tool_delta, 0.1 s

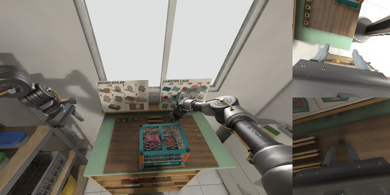R 242 713 582, -2 92 40, 100 -1 6, 36. L -347 428 304, 31 95 2, 5 0 -100, 70. Base. Camera 1620, 0 63 78, 100 0 0

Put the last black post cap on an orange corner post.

R500500503 L500500500 B500500500
